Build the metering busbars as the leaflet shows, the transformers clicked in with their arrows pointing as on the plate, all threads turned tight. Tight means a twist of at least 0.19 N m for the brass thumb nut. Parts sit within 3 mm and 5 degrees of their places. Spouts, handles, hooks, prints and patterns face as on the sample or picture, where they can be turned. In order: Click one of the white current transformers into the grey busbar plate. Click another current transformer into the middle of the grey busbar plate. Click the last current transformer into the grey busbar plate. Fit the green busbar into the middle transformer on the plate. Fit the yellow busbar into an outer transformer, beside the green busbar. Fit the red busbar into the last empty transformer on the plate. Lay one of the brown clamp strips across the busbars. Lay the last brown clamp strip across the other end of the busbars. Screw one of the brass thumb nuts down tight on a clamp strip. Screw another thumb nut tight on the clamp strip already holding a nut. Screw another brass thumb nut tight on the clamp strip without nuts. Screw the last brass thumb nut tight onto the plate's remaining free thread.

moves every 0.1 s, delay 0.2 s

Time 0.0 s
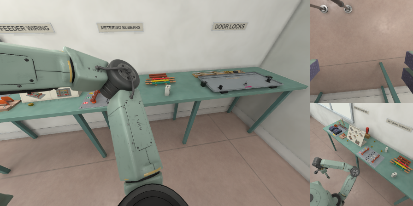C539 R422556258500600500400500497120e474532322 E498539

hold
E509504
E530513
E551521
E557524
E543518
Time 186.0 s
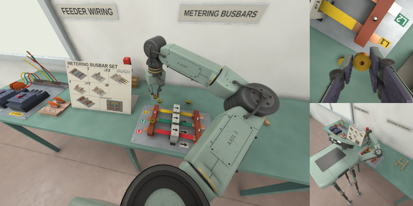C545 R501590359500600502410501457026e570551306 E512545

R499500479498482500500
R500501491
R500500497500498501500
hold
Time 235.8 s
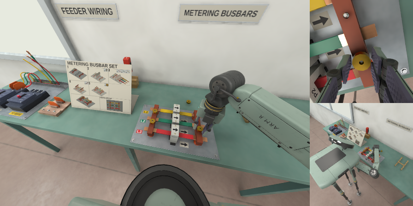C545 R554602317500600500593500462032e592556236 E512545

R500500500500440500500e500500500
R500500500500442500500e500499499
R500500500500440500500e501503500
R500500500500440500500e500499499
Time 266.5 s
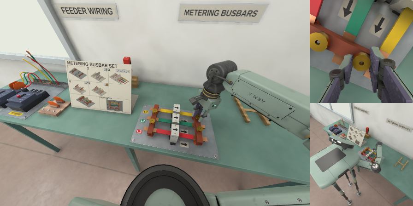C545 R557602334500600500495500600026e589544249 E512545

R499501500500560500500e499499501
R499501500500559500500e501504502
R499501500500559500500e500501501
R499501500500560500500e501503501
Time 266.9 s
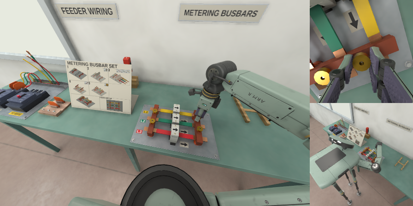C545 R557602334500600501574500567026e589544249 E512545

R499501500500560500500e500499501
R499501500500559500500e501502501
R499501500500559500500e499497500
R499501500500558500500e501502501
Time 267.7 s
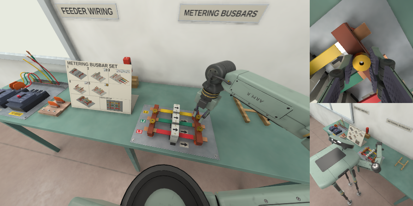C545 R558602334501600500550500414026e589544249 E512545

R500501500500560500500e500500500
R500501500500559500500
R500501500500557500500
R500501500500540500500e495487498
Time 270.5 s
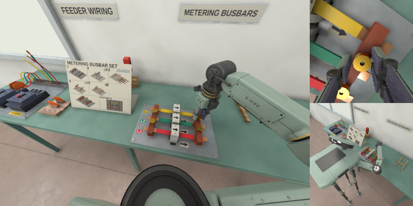C545 R557602334500600500584500554032e592555251 E512545

R500500500500441500500e500501501
R500500500500440500500e499497500
R501500500500441500500
R501500500500441500500e500499499
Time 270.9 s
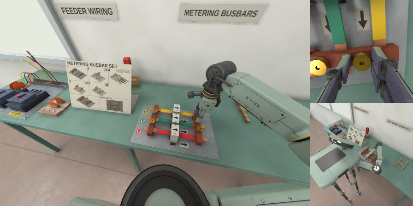C545 R557602334500600500511500599032e592555251 E512545

R500500500500441500500e500499499
R500500500500441500500e499496500
R500500500500440500500e500499499
R501500500500440500500
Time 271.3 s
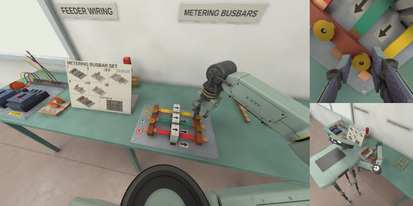C545 R558602333500600500430500572032e592555251 E512545

R500500500500441500500
R500500501500450500487
R500500501500471500500
hold
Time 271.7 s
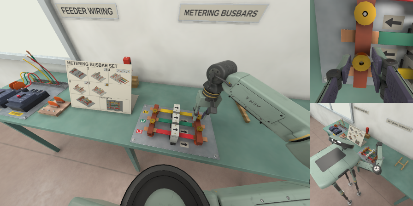C545 R558602334499600500400499503032e593559252 E512545

hold
hold
hold
R500500500500500499492
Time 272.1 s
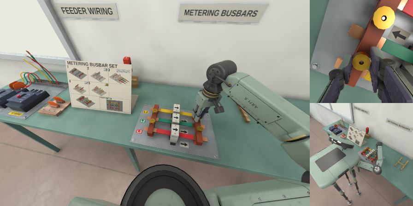C545 R558602334499600500403499478026e593561253 E512545

hold
R500500499500509500500
R500500499500532500500e498487495
R500500499500551500500
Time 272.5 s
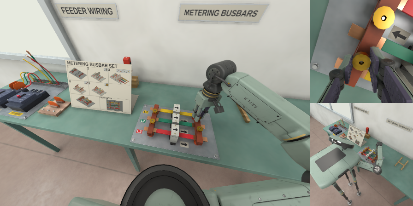C545 R558602334500600499402500479026e593560253 E512545

R500501499500558500500
R500501499500559500500
R499501499499560500500
R499501499499561500500
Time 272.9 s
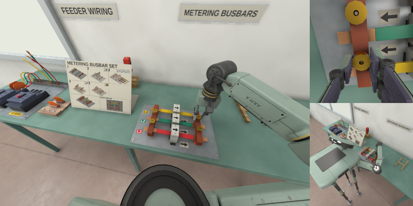C545 R558602334500600500413499549026e592553251 E512545

R499501499500560500500e492475495
R499501499500559500500e495485497
R499501499500560500500e497493499
R498501500500560501500e500501500
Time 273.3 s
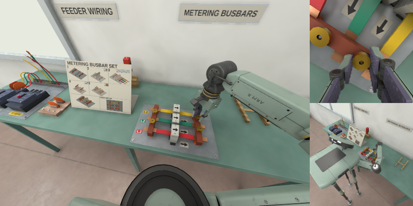C545 R558602334500600500473500596026e590546249 E512545

R498501500500560501500e500500500
R498501500500559500500e500500501
R499501500500560500500e500500501
R499501501500560501500e502506502
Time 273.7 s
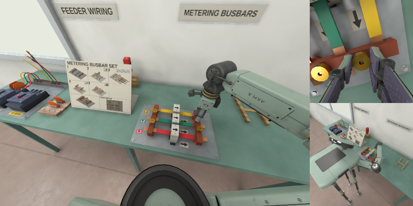C545 R558602334500600501558500582026e589544249 E512545

R499501501500560501500e500500501
R499501501500559500500e501503501
R499501501500559500500e500499501
R499501501500559500500e501502501
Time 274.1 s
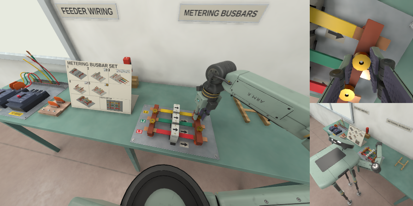C545 R558602334500600500600500506026e589544249 E512545

R499501501501559500500e499498500
R499501501500559500500e501503501
R500501501500560500500e500499500
R500501501500559500500e500499500
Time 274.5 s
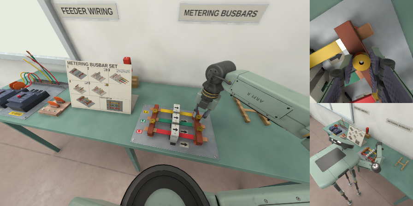C545 R558602334501600500560500420026e589544249 E512545

R500501501500559500500e499497500
R500501501500560500500e499496498
R500501500500559500500e500499499
R500501500500549500500
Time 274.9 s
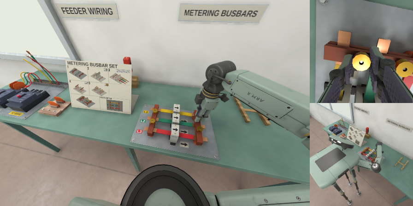C545 R558602334500600500486500401026e589544249 E512545

R500501500500527500500
hold
hold
R500501500500500500510
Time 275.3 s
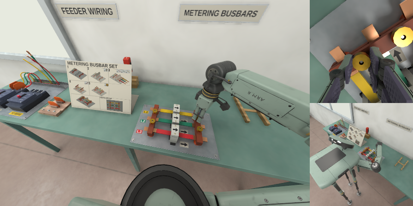C545 R558602334500600499427500432026e588541249 E512545

R500501500500500500506
hold
hold
R500499500500498500500
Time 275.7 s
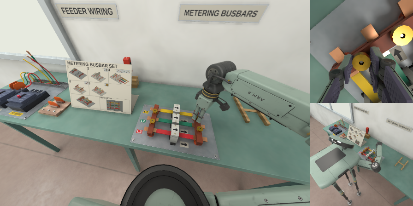C545 R558602334500600499426499432032e588541249 E512545

R500499500500480500500e504511502
R500500501500458500500
R500501501500446500500
R499500500500443500500
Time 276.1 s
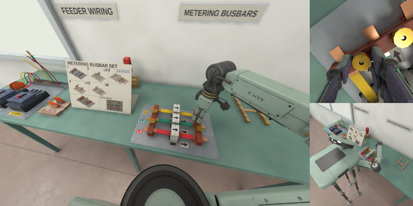C545 R558602334500600499435500424032e589543249 E512545

R500500500500443500500
R500500500500442500500
R500500500500443500500
R499500500500443500500e501504501
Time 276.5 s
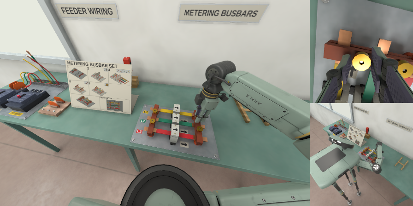C545 R558602334500600500523500403032e592553251 E512545

R499500500500442500500
R500500500500443500500e500499499
R500500500500442500500e500499498
R500500500500443500500
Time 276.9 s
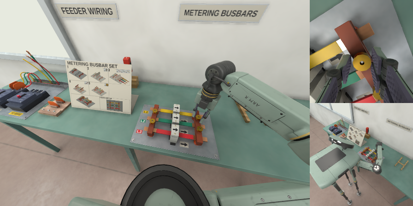C545 R557602334500600500588500453032e592556252 E512545

R499500500500442500500e500499499
R500501500500442500500
R500500499500442500500e500499498
R500500500500443501500e500499498
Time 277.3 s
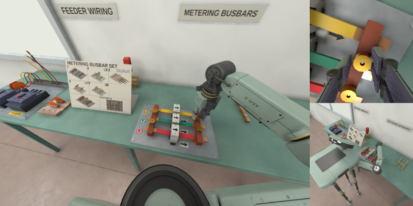C545 R557602334500600500597500526032e592556252 E512545

R500500499500443500500e500500499
R500500499500443500500e499497499
R501500500500442500500
R501500500500442500500e500500500
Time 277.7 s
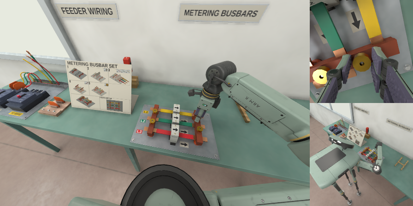C545 R557602334500600500544500590032e593556251 E512545

R500500500500442500500e500498499
R500500500500444500487e500500501
R500500500500463500500e500500501
R501500500500485500500
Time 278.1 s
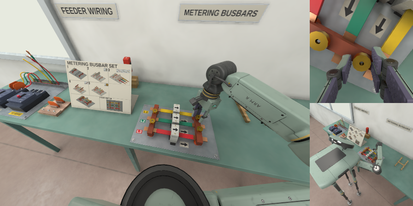C545 R557602333500600500460500592032e592556251 E512545

hold
R500500500500500500500
R500500500500500500492
R500500500500501500500
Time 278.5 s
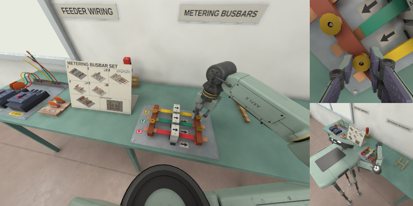C545 R558602333499600500432500573026e593556251 E512545

R500500500500518500500
R500500500500539500500
R500500500500550500500
R500500500500553500500
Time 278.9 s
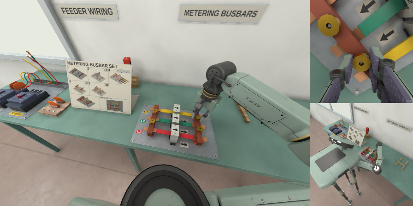C545 R557602334499600500440500580025e592555251 E512545

R500500500500554500500e493477495
R500500500500554500500
R500500499500553500500e496490498
R499500499500553500500e499498500
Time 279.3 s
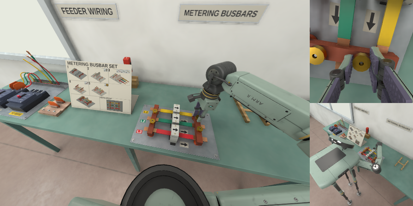C545 R557602334500600500523500597025e589545249 E512545

R499500499500553500500e501504501
R499500499500554500500e500501501
R499500499500553500500e499498500
R499500499500554500500e500500501
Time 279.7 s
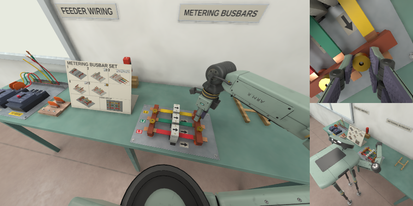C545 R557602334500600501580500560025e589544249 E512545

R499500499500553500500e501502501
R499500500500553500500e501503501
R499500500500548500500
R499500500500540500500e499498500
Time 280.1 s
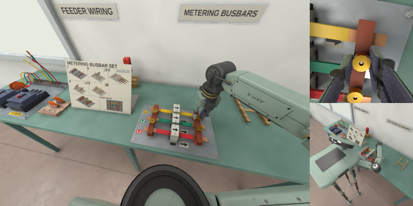C545 R558603334500600500597500476025e589545249 E512545

R499500500500536500500e503507501
R499500500500535500500
R499500500500534500500
R499500500500534500500e501502501
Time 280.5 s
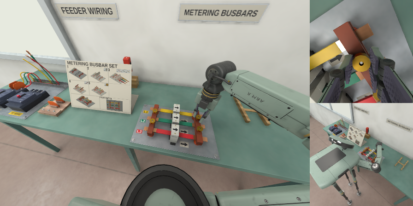C545 R558602334501600500566500425025e589544249 E512545

R499500500500534500500e503507501
R499500500500535500500
R499500500500535500500e498496500
R499500500500535500500e502506501
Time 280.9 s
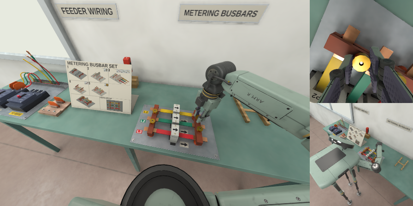C545 R558603334501600500526500403025e589545249 E512545

R499500500500537500500
R499500500500539500500
R500500500500497500500
hold
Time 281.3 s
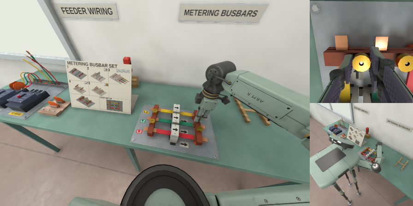C545 R558602334500600500467500406025e588542249 E512545

hold
hold
hold
R500500500500498500513
